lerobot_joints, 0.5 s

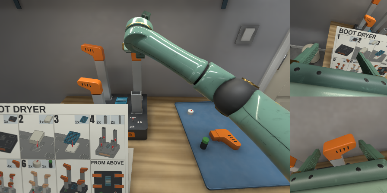R joints 98 10 -62 67 48 -94 -94, 767 -103 334, 89 -16 -42, -18 -98 0, 106. L joints 107 113 -76 135 109 -56 -155, 427 410 289, 82 -23 -53, -27 -96 0, 106. Torso joints 260. Base. Head -10 34. Camera 186 -15 493, 81 -15 -56, -18 -98 0
{"right_j1.pos": 97.7, "right_j2.pos": 9.7, "right_j3.pos": -62.4, "right_j4.pos": 67.5, "right_j5.pos": 47.5, "right_j6.pos": -94.2, "right_j7.pos": -94.0, "right_grip.pos": 96, "left_j1.pos": 107.1, "left_j2.pos": 112.9, "left_j3.pos": -75.7, "left_j4.pos": 134.9, "left_j5.pos": 108.7, "left_j6.pos": -56.4, "left_j7.pos": -154.7, "left_grip.pos": 96, "t1.pos": 260.0, "forward.pos": 0.0, "left.pos": 0.0, "turn_left.pos": 0.0, "pan.pos": -10.2, "tilt.pos": 34.4}

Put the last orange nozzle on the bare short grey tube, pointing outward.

{"right_j1.pos": 90.1, "right_j2.pos": 19.9, "right_j3.pos": -52.3, "right_j4.pos": 93.8, "right_j5.pos": 61.6, "right_j6.pos": -115.5, "right_j7.pos": -77.7, "right_grip.pos": 96, "left_j1.pos": 107.1, "left_j2.pos": 112.8, "left_j3.pos": -75.7, "left_j4.pos": 134.9, "left_j5.pos": 108.6, "left_j6.pos": -56.4, "left_j7.pos": -154.6, "left_grip.pos": 96, "t1.pos": 260.0, "forward.pos": 0.0, "left.pos": -0.1, "turn_left.pos": 0.0, "pan.pos": -10.2, "tilt.pos": 34.4}
